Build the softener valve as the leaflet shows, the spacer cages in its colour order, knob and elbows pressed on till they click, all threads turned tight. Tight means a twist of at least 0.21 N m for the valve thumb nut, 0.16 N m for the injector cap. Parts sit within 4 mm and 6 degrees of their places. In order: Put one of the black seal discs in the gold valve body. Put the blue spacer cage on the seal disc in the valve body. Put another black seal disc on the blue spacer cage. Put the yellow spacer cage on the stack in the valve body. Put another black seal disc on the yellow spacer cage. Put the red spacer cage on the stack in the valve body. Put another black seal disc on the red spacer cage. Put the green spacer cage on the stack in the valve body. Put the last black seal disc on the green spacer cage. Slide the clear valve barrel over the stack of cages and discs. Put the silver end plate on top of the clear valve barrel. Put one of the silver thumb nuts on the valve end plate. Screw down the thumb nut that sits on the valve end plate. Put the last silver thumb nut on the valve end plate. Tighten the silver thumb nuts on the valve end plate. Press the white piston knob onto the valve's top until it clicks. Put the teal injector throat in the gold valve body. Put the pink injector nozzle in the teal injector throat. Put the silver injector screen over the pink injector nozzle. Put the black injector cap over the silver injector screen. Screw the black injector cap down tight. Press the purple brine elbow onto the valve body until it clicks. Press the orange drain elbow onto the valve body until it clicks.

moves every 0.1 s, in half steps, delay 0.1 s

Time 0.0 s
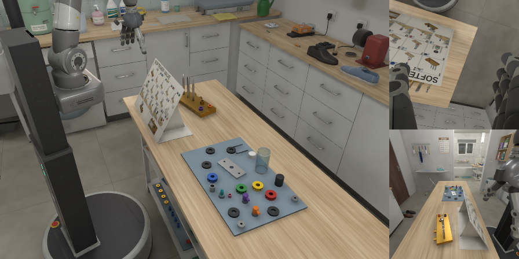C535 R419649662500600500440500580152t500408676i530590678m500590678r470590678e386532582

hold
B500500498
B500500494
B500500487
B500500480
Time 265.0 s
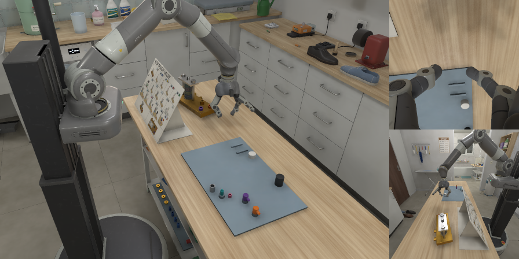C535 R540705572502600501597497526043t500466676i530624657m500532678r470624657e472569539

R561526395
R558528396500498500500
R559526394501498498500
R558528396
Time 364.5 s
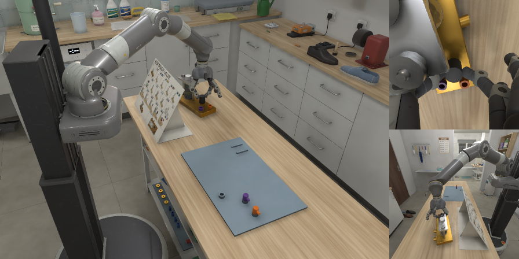C535 R509714644500600500596500529026t500474675i530594676m500523677r470596676e458595576

R506498492498458499500t500499500m500501500
R503500493499422497500t500498500m500502500
R503500493501406498500t500497500m500503500
R503500497500404500500
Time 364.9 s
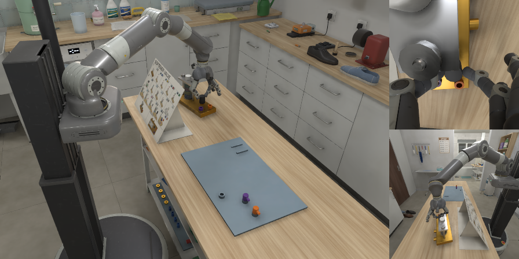C535 R509714644500600500576499565031t500471676i530594676m500526678r470596676e461594573

R502500501498404499500
R498502499498412499500i500530481m500497500r500529481
R498500499500448500500t500503499i500529481m500497499r500528482
R500498500500486500500t500506499i500519488m500492498r500517488
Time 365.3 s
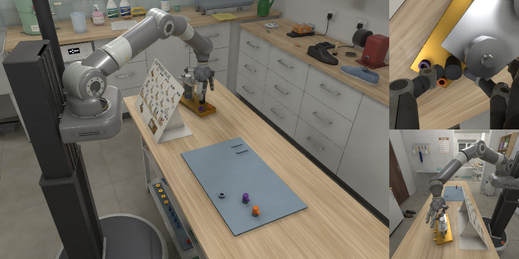C535 R509714644501600500519500598033t500469676i530609669m500526678r470610668e464595571

Rt500510498i500496503m500487496r500500499
R500500500t500509498i500492506m500487496r500492506
Rt500510497i500492506m500487496r500492506
Ri500492505r500492505
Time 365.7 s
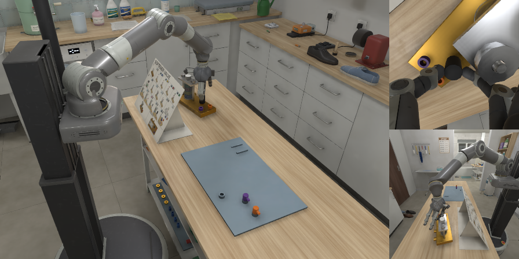C535 R509714644501600500517500598028t500472676i530613666m500524677r470615664e464595571

R500500500500508500500t500512496i500492505m500484494r500492505
R500500500500546500500t500519493i500492505m500473489r500492505
R500498500500580500500t500523491i500492505m500467485r500492505
R500498500500562500500i500492504r500492505
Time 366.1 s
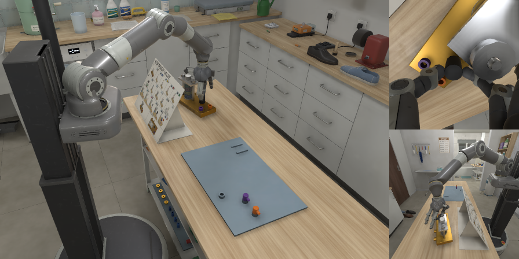C535 R509714644500600500540500592027t500472675i530605671m500523677r470606671e462595573

Rt500523491m500467485r500492504
Ri500496502
R503498497i500496502
R503498497500506500500r500497501
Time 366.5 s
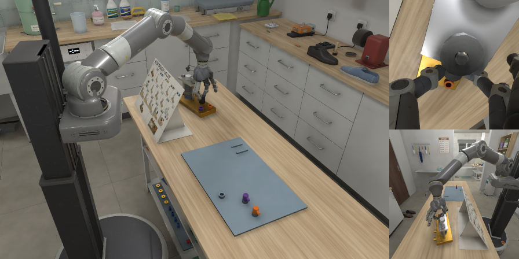C535 R509714644500600500556500583027t500473675i530598675m500523677r470597675e461595573

R503498497500542500500
R503498497500580500500
R501498498503564499500
R497498503503526499500
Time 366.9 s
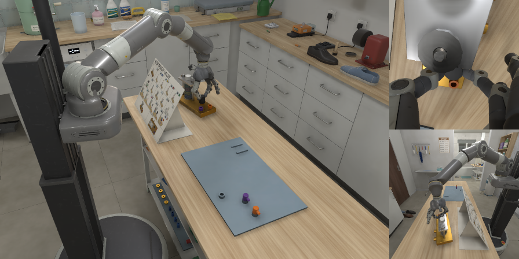C535 R510714643500600499582500557026t500473675i530595676m500522677r470595676e460594574

R495498507500506500500
hold
hold
R495498507502532501500
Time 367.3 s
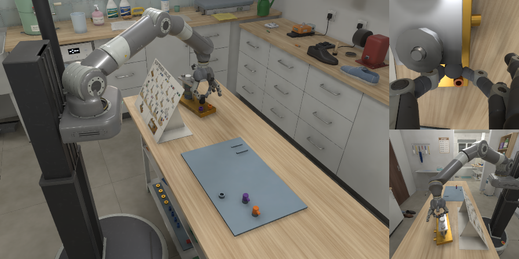C535 R510714642500600499585500553026t500473675i530595676m500522677r470595676e459595574

R495498507502560501500
R497498507500544500500
R498498504500516500500
hold
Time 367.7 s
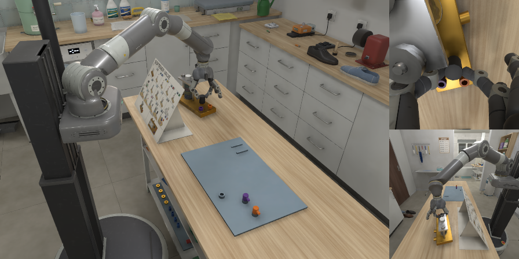C535 R509714643500600500596500527027t500473675i530595676m500523677r470595676e458595576

R500498500
R500498500500502500500t500517494m500474490
Rt500506498m500491497
R499496502t500499500m500501500
Rt500498500m500502500
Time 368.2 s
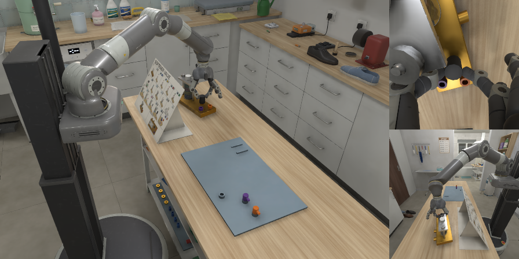C535 R509714643500600500596500526028t500472675i530595676m500524678r470595676e458594576

Rt500497500m500503500
hold
R501496498
R500478494i500505497m500502500r500506497
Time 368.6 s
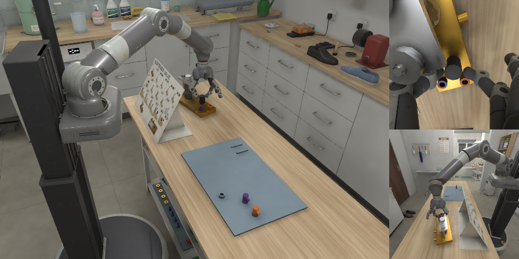C535 R509713643500600500597500526034t500469675i530595676m500527678r470595676e458594576

R502456484i500517491m500503500r500517491
R508446454t500499500i500517491r500520489
R515450422500500500500t500502500i500524483m500499500r500524484
R519460395i500515488m500494499r500515489
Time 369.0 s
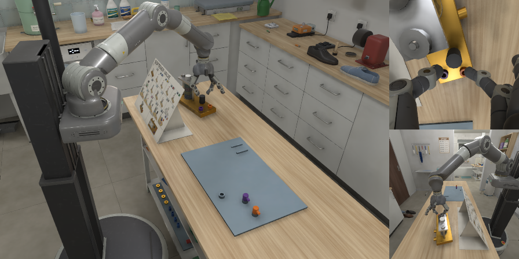C535 R511704636501600500597499526038t500468675i530611668m500529678r470612667e457581569

R523468382500500500500i500511491m500498500r500510492
R523476375t500504499i500503498m500493498r500502498
R523482375t500500501i500502498m500502501r500502498
R523486375498502499500
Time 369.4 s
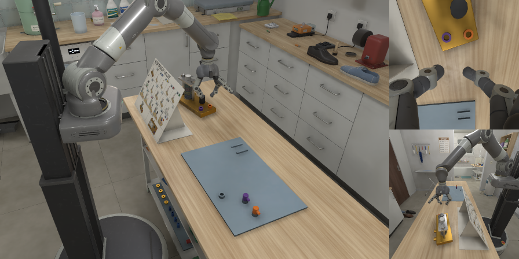C535 R517698607501600501597499526029t500471675i530624657m500524677r470622659e459566554

R525488376t500499501r500504497
R524490374i500505496
R524492374i500505496r500502498
R526494374
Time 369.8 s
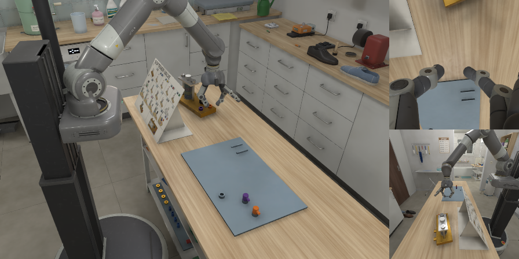C535 R522695583502600501597498525034t500470676i530621660m500527678r470625657e461557540

R526496374498502499500
R524498374
R523500375
R526502374501500498500
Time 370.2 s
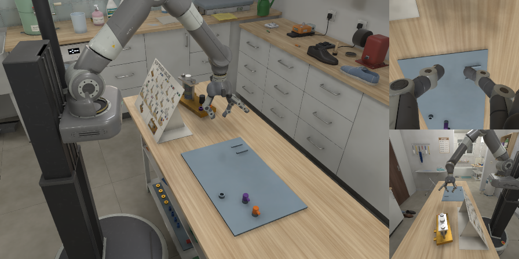C535 R527695555502600500597498524034t500470676i530625657m500527678r470625657e464553526

R526506374
R524508374500502500500
R523508375
R523512375
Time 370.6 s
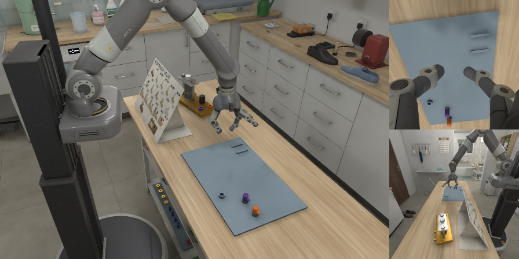C535 R534696523503600501597497524034t500470676i530625657m500527678r470625657e467553512

R525514376499500497500
R525516376
R523516375
R523520375500502500500
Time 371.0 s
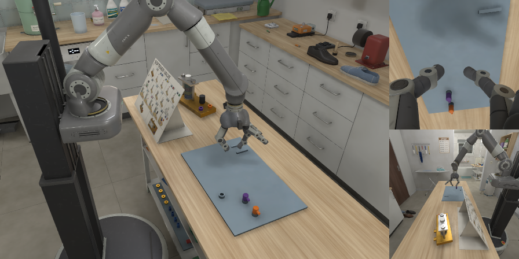C535 R538699499504600501597496524034t500470676i530625657m500527678r470625657e472556498

R524524378
R523532382
R522538388499500497500
R516542414
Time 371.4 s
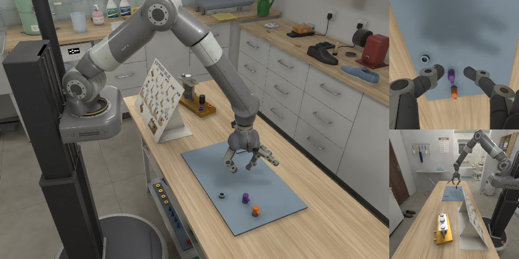C535 R544706473503600501597496523034t500470676i530625657m500527678r470625657e477565483

R509542447
R505526478
hold
hold
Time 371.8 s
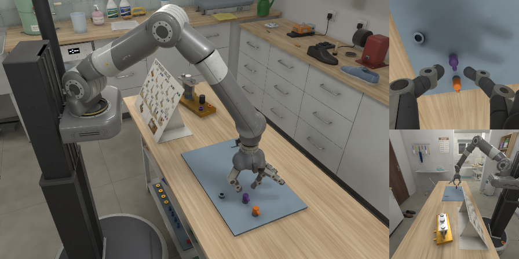C535 R546713463504600501597496523034t500470676i530625657m500527678r470625657e479570478

hold
R499516502
R501534503
R501538503
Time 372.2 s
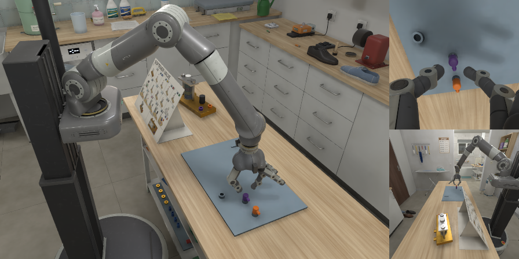C535 R546715463504600501597496523034t500470676i530625657m500527678r470625657e481572478

R500532500
R500528500
R500526500
R500516500
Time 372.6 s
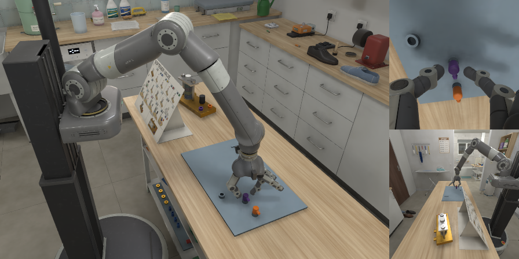C535 R546722463504600501597496523034t500470676i530625657m500527678r470625657e483576477

hold
hold
Rt500504500m500495500
Rt500505500
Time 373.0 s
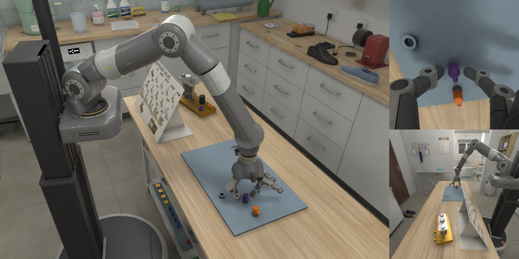C535 R546723463505600501597495523034t500470676i530625657m500527678r470625657e484577477

Rt500505500m500495500
Rt500505500m500495500
Rt500505500m500495500
Rt500505500m500495500
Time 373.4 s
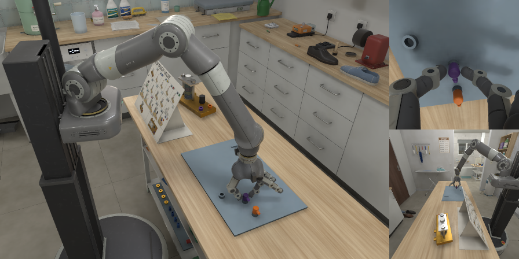C535 R546723463505600501597495523022t500476676i530625657m500521678r470625657e484577477

Rt500505500m500494500
Rt500504498i500499500m500493497r500499501
Rt500510496i500496503m500483493r500494505
Rt500517493i500493506m500473487r500493506
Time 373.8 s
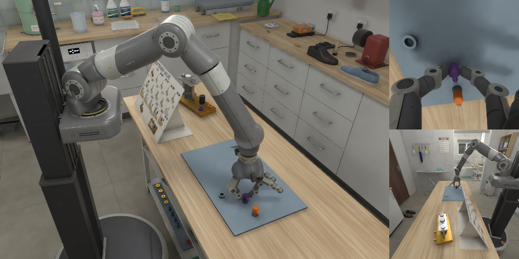C535 R546723463505600501597495523017t500478676i530623658m500519679r470625657e483577477

R500498500t500518492i500492506m500472486r500493506
R500484500t500519492i500492506m500472486r500492506
R500470500i500492506m500472487r500492506
R500462500i500492505r500492506
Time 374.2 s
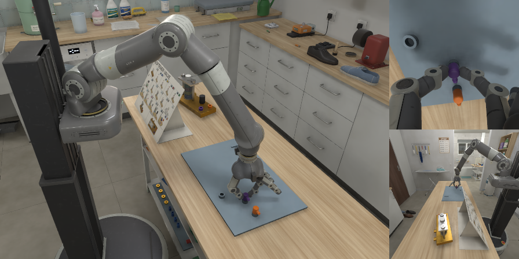C535 R546721463505600501597495523015t500479675i530615665m500518678r470615665e482575478

R500466500i500492505r500492505
R500480500i500492505r500492505
Ri500492505r500493504
Ri500492505r500493504
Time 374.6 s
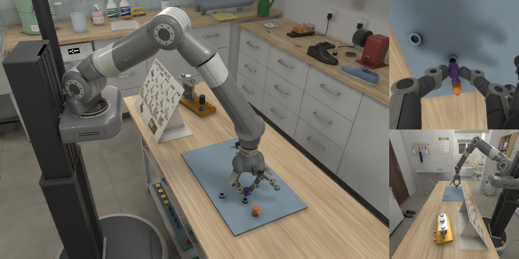C535 R546715463505600501597495523015t500479675i530605671m500518678r470606671e480571478

Ri500491504r500494503
R498500504
R493498527i500496502r500496502
R487498557
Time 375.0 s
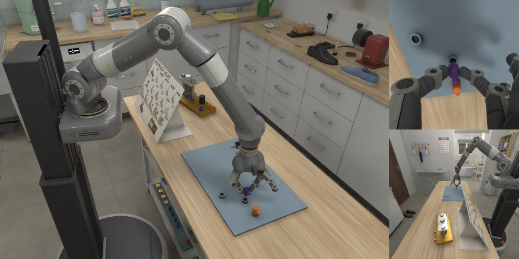C535 R545715465504600501597495523015t500479675i530595676m500518678r470599675e480571479

R480496591500498500500i500499501r500497501
R475494613500496500500
R471494622500494500500
R470496624499494502500r500499500
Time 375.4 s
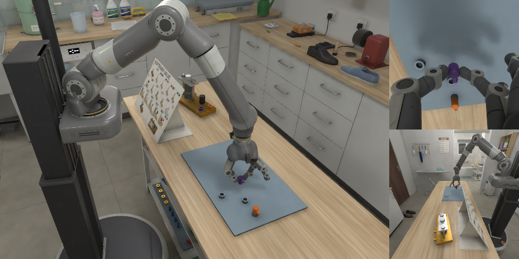C535 R541715485505600501597495525015t500479675i530595676m500518678r470596676e479565492

R471496622499496502500
R472494625500494500500
R472494625502494501500
R472496625502494501500
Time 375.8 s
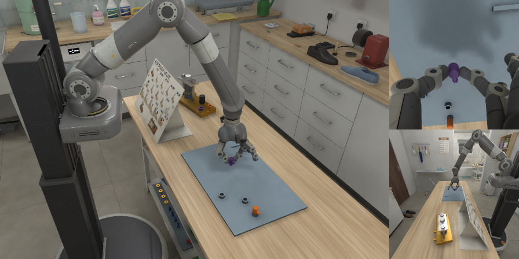C535 R534714512504600501595495529015t500479675i530595677m500518678r470595676e476562509

R470496624499494502500
R470496624499492502500
R472494625500492500500
R473496623502494501500
